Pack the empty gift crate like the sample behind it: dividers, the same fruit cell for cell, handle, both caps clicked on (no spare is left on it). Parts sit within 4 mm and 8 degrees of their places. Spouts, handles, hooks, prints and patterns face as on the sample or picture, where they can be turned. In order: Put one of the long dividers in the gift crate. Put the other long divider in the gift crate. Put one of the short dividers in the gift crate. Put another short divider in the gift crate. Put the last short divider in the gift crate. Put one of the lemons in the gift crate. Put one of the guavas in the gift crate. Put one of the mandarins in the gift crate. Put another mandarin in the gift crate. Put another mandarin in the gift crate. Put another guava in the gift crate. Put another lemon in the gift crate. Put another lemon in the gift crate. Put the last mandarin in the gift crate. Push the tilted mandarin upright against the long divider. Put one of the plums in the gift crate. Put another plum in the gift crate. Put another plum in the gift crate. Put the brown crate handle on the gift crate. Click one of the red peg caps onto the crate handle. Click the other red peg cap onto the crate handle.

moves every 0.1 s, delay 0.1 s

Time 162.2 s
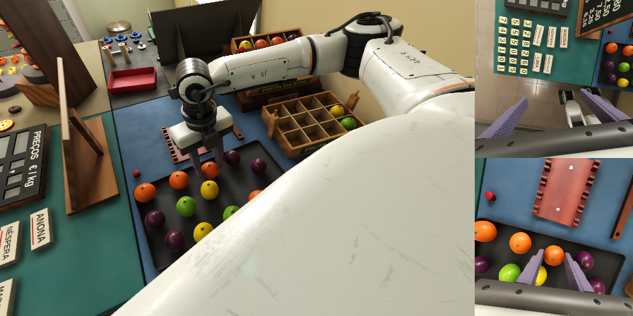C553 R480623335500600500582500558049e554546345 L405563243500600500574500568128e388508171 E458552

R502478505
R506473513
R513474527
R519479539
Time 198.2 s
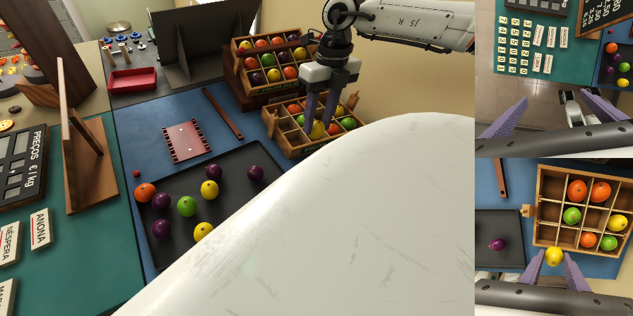C553 R554606361505598483594501535044e605534321 L405563243500600500574500568128e388508171 E458552

R512513523
R504514509
R501509501
hold
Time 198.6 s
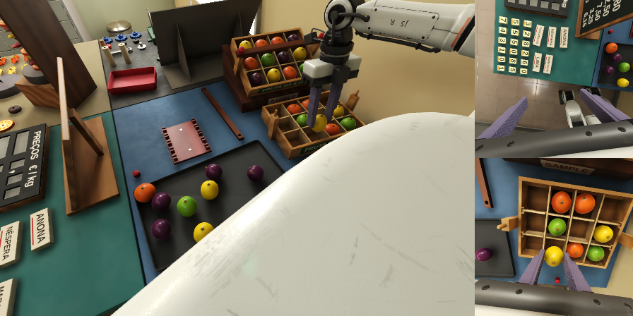C553 R557611367506598483594500535044e603536323 L405563243500600500574500568128e388508171 E458552

hold
hold
R499503500
R499507500
R500512500
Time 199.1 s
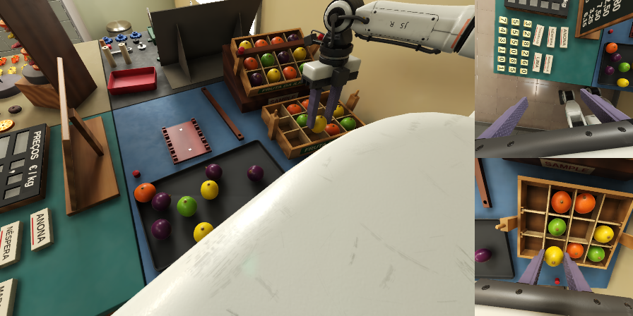C553 R557612367506599484594500535044e603536323 L405563243500600500574500568128e388508171 E458552

R500515501
R500513500
R500508500
R500503500
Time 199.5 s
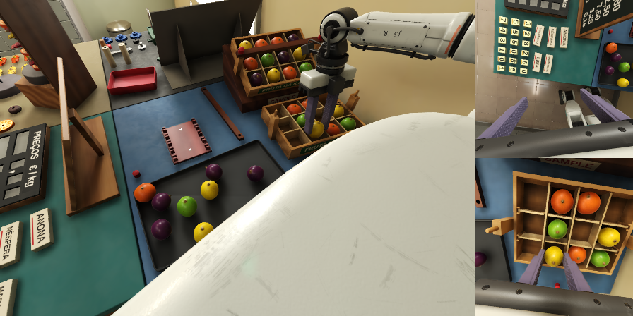C553 R557618367506598484594500535044e602536324 L405563243500600500574500568128e388508171 E458552

hold
hold
R500500500500500500515
hold
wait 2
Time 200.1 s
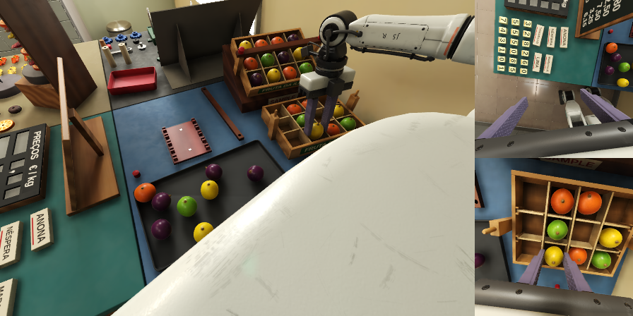C553 R557618367506598484594500535045e602536324 L405563243500600500574500568128e388508171 E458552

hold
hold
R500496500
R500490500
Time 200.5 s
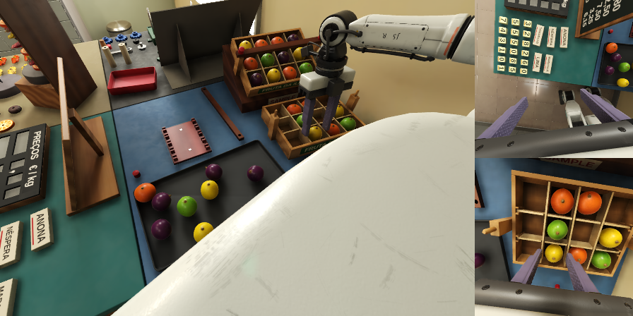C553 R557618367506598484594500535059e602536324 L405563243500600500574500568128e388508171 E458552

R495482497501501500500
R485474491501503500500
R473476483501505500500
R462486476502507501500
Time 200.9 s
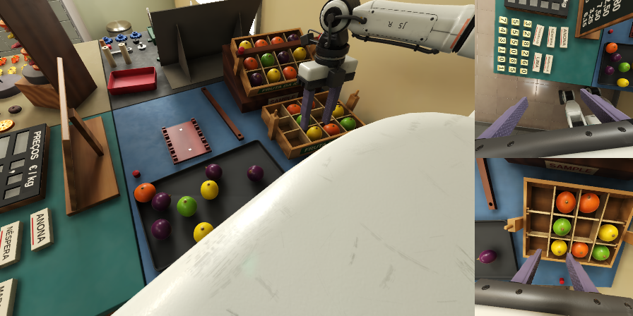C553 R550608363505599485595500531059e603536323 L405563243500600500574500568128e388508171 E458552

R456494473503509501500
R455499471503510501500
R454501471502510501500
R454502471502510501500
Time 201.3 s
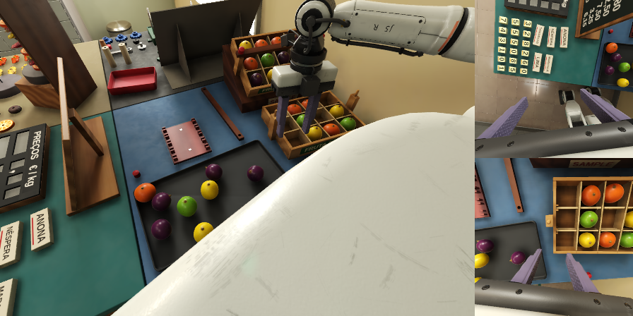C553 R530607350502599490599500517059e598538328 L405563243500600500574500568128e388508171 E458552

R454502472503510501500
R454501472503510501500e470511520
R454501472503510500500e466511521
R454502471503510500500e460511521
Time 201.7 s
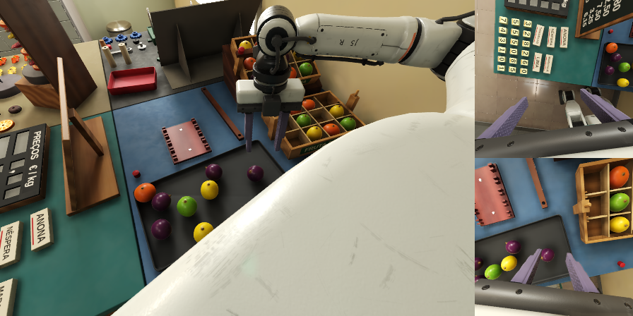C553 R510608337501600495600500502059e584543337 L405563243500600500574500568128e388508171 E458552

R455502471502510500500e455512519
R455502472503509500500e451511517
R456504473503509501500
R460507475502508501500
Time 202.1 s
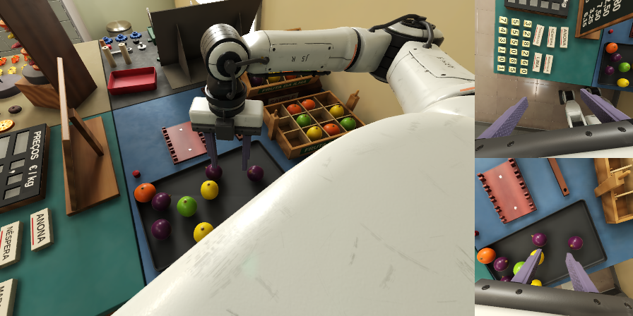C553 R490608324500600500599500488059e562548344 L405563243500600500574500568128e388508171 E458552

R471509482501505500500
R485512490
R495510497
R499505500
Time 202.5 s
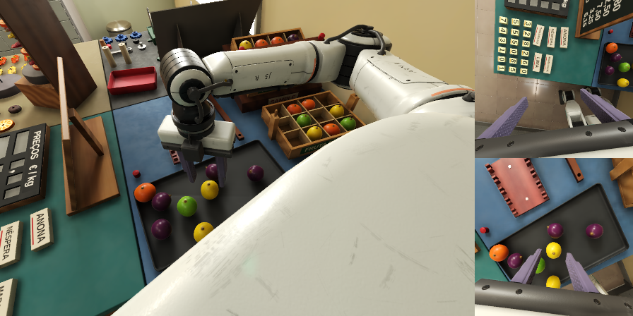C553 R481613319501600501599499483059e551552344 L405563243500600500574500568128e388508171 E458552

hold
hold
hold
R501504500500500501497
R501509500500500501496
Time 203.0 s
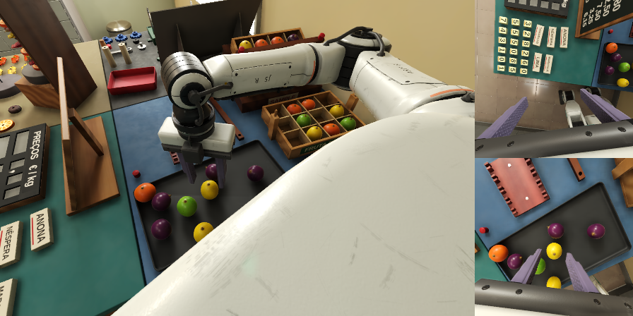C553 R481613319500600501599500484059e552552344 L405563243500600500574500568128e388508171 E458552

R501516500
R500520500
R500517500
R500511500500500500497
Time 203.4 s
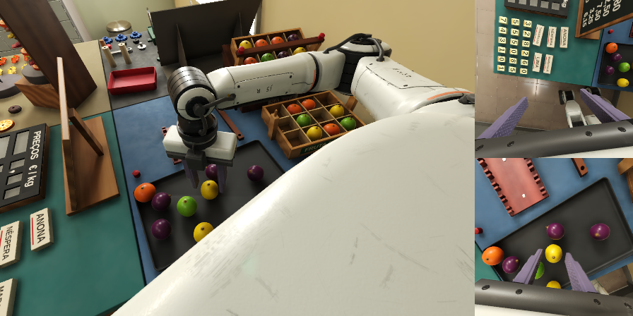C553 R482621319500600500599500484055e553555343 L405563243500600500574500568128e388508171 E458552

hold
R500501500500500500497
hold
R500500500500500500497
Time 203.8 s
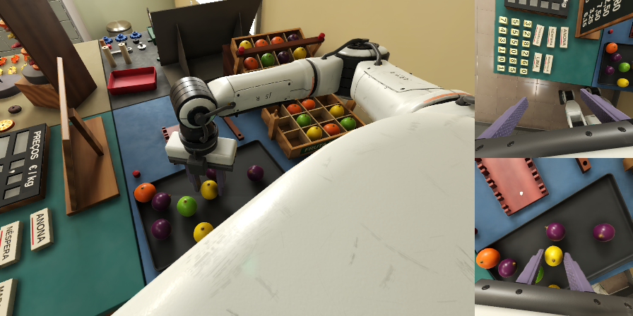C553 R482623319500600500599500484049e553556343 L405563243500600500574500568128e388508171 E458552

hold
R500500500500500500497
hold
R500499500
R500494500
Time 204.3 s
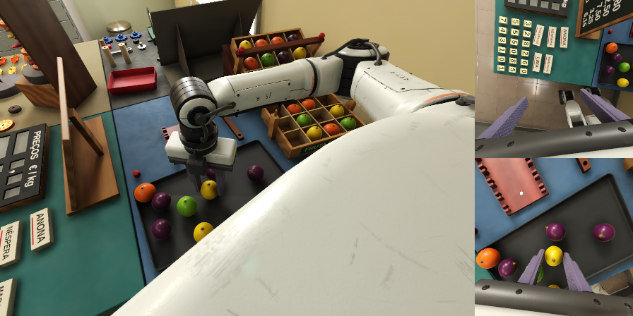C553 R482623319500600500599500484045e553556343 L405563243500600500574500568128e388508171 E458552

R500488502
R501482509
R502479518
R503481533
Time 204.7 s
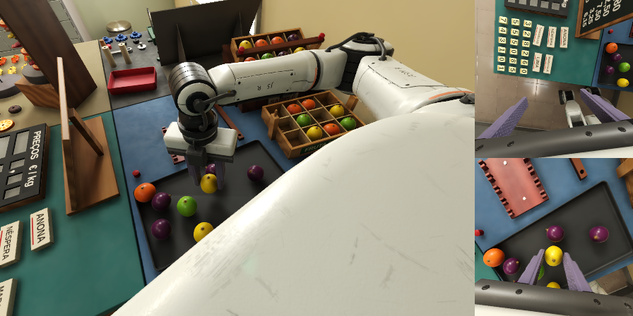C553 R482615323500600500599500484045e554552344 L405563243500600500574500568128e388508171 E458552

R504485545
R505489551
R506492552
R509493551
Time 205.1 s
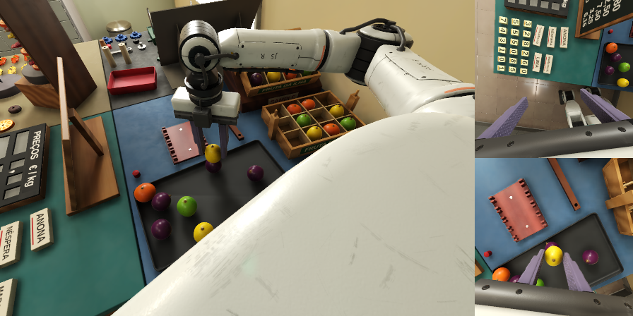C553 R484610345500600500599500484045e559548344 L405563243500600500574500568128e388508171 E458552

R513494550
R519495548
R525494545
R532493540
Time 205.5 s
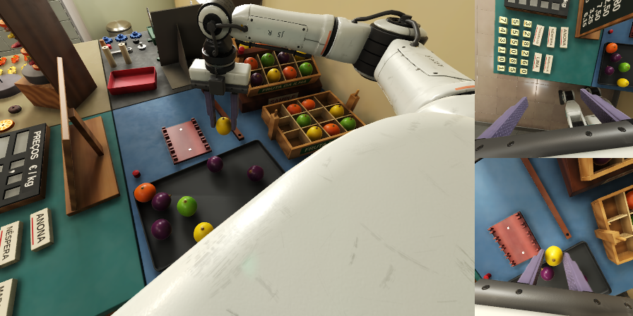C553 R492608366500600500599500484045e564546344 L405563243500600500574500568128e388508171 E458552

R538494536
R542494530
R545495526e525490493
R547496523
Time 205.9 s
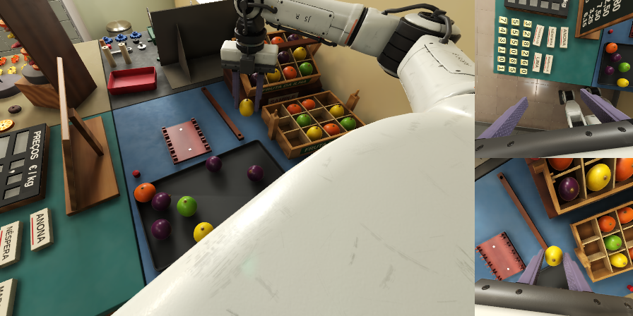C553 R511605381500600500599500484045e574543341 L405563243500600500574500568128e388508171 E458552

R546499521
R542506519
R536512517
R522514510
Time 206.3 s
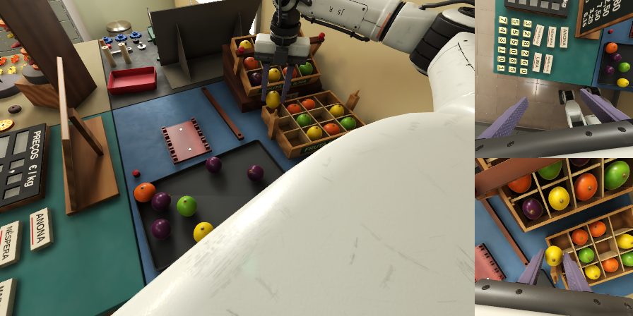C553 R529607389499600500599501484045e584541337 L405563243500600500574500568128e388508171 E458552

R508512504
R501507501
R500503500
hold
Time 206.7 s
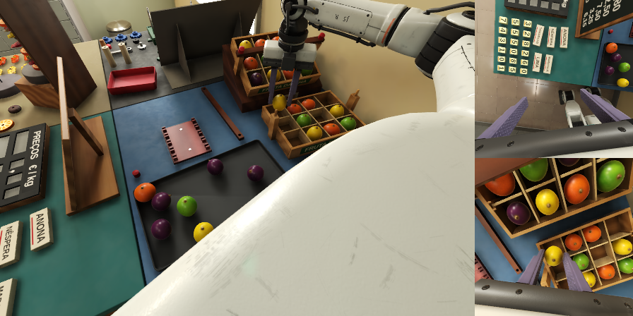C553 R531611390500600500599500484045e584542337 L405563243500600500574500568128e388508171 E458552

hold
R500502500
R500506500
R501511500
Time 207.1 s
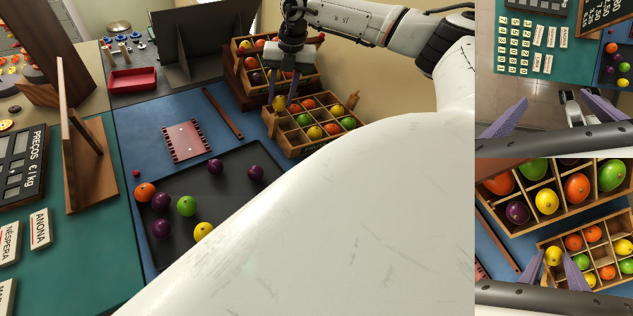C553 R531612390500600500599500484045e584542337 L405563243500600500574500568128e388508171 E458552

R501514500
R500512499
R499508500
R500504500
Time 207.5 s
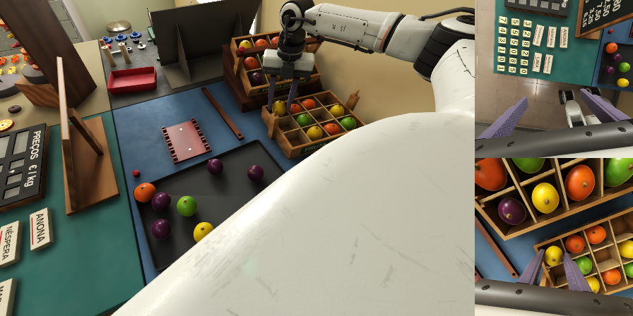C553 R531617390500600500599500484045e584544337 L405563243500600500574500568128e388508171 E458552

hold
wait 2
R500500500500500500519
hold
hold
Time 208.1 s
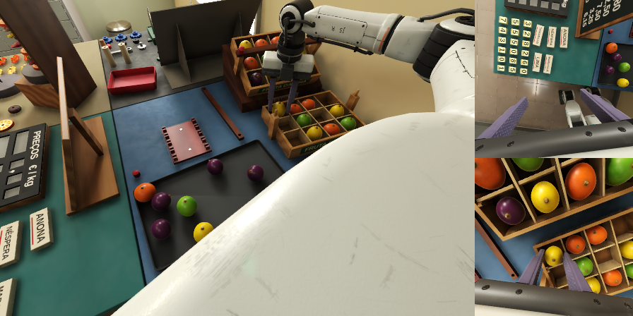C553 R532618390500600500599500484051e584544337 L405563243500600500574500568128e388508171 E458552

hold
hold
hold
R500496500
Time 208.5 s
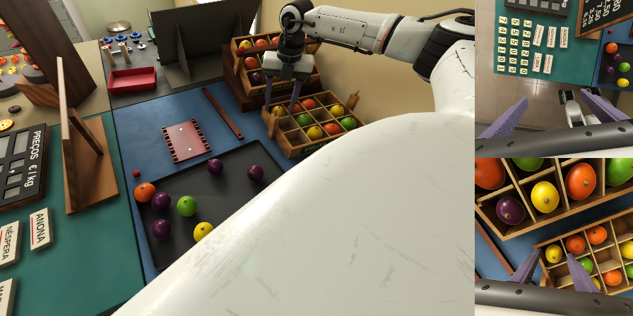C553 R532617390500600500599500484064e584544337 L405563243500600500574500568128e388508171 E458552

R500490500
R494483498
R484475495
R471476493500502500500
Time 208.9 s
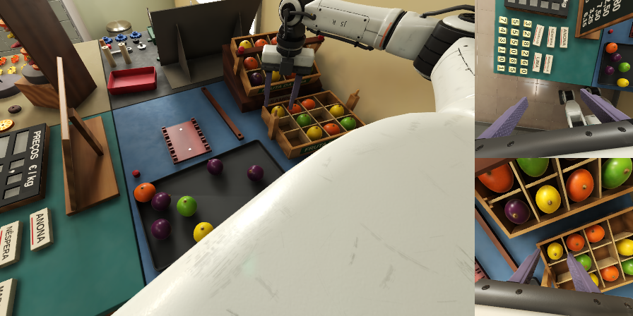C553 R528610389500600500599501484064e583542337 L405563243500600500574500568128e388508171 E458552

R459486489500503499500
R451495486500503499500
R448499487500503500500
R449501486500503501500
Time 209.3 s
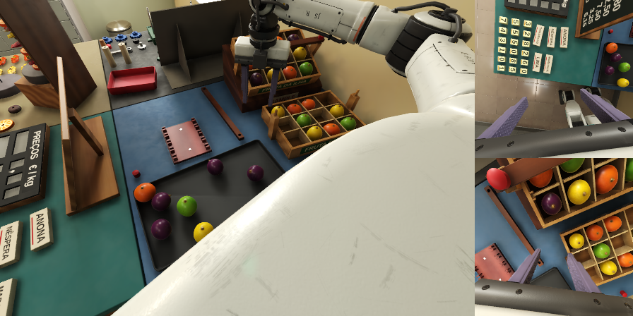C553 R508606384500600501598500479064e570544342 L405563243500600500574500568128e388508171 E458552

R450503485500504500500e464501509
R450503483500504500500
R451502479500503501500
R454503475500503500500
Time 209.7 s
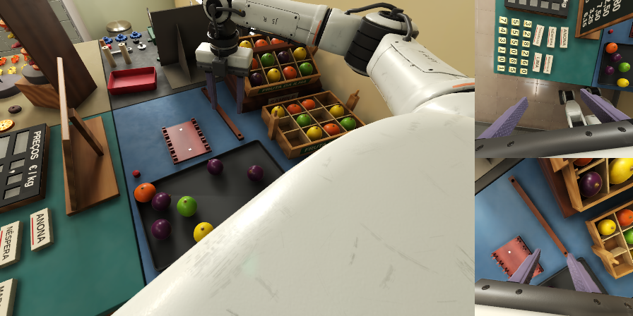C553 R486608376500600500596500473064e554545345 L405563243500600500574500568128e388508171 E458552

R456502471500504500500
R458502468500504501500
R461502465500503501500
R464503461500503500500
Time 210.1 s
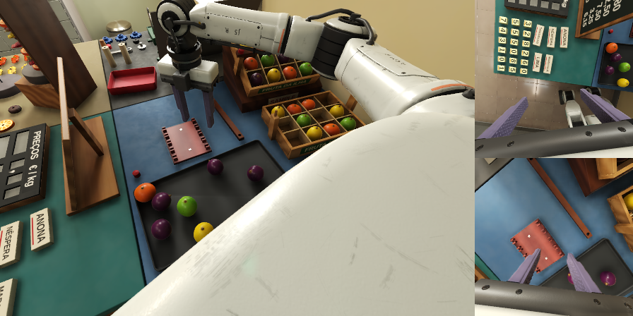C553 R467608361500600501595500468064e540547345 L405563243500600500574500568128e388508171 E458552

R468503458500503500500
R471503456500503500500
R473502455499504500500
R474502453499504500500
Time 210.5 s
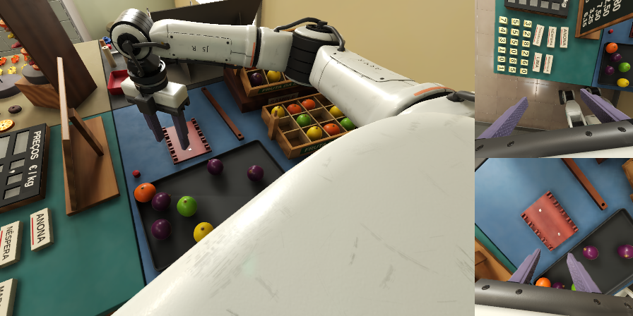C553 R454610342501600500593500463064e528550342 L405563243500600500574500568128e388508171 E458552

R475503453500503500500
R476505456500502501500
R478508460499502501500
R484511470
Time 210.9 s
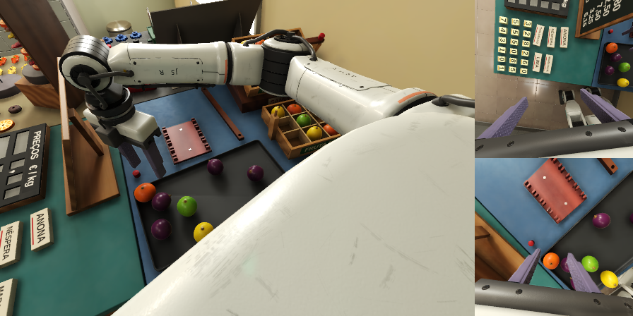C553 R443612322500600500591500459064e516552338 L405563243500600500574500568128e388508171 E458552

R492512485500501500500
R497510495
hold
hold
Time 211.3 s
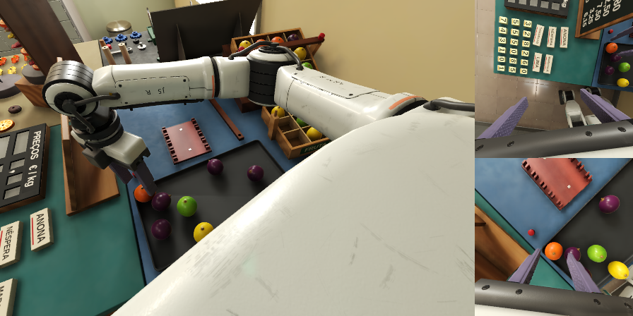C553 R441616317500600500591500458064e513554336 L405563243500600500574500568128e388508171 E458552

hold
R501503501500499500497
R501508501500499500496
R501514501
R500516501
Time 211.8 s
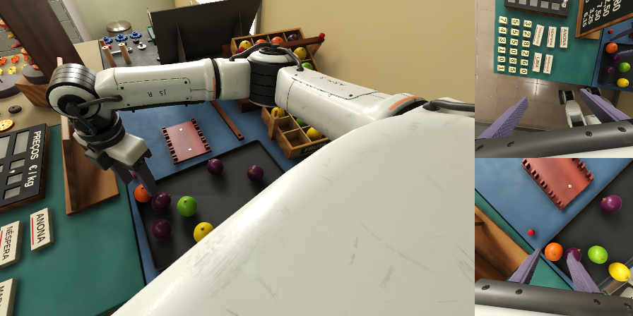C553 R441618318500600500591500459063e514556335 L405563243500600500574500568128e388508171 E458552

R500515500500500501497
R501517499
R500509500500500501497
hold
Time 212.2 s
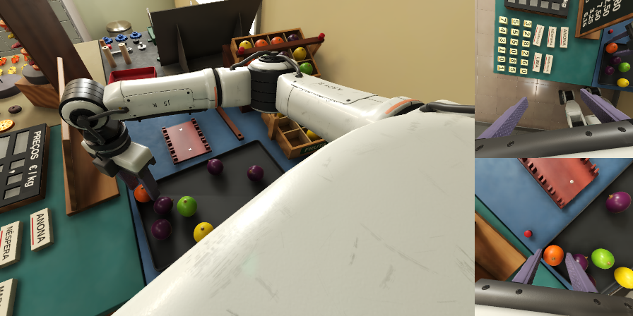C553 R441624318500600500591500459054e515558335 L405563243500600500574500568128e388508171 E458552

R500499500500500500497
hold
R500500500500500500497
hold
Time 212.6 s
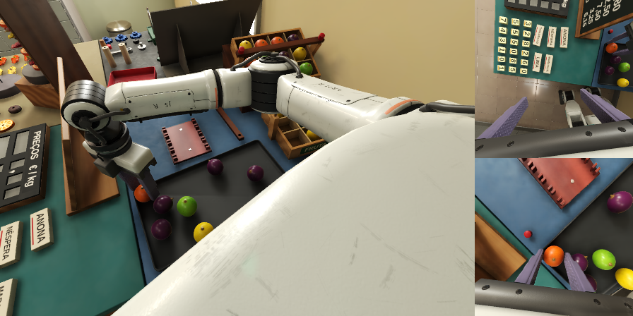C553 R441624318500600500591500459050e514558335 L405563243500600500574500568128e388508171 E458552

hold
R500494500
R501488501
R505481505
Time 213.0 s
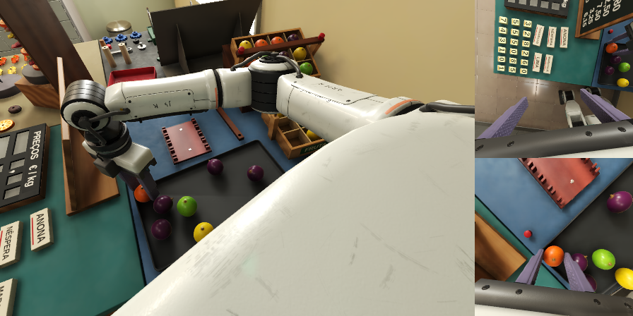C553 R441622318500600500591500459050e515557335 L405563243500600500574500568128e388508171 E458552

R511476510
R520475519
R529476527
R533478531
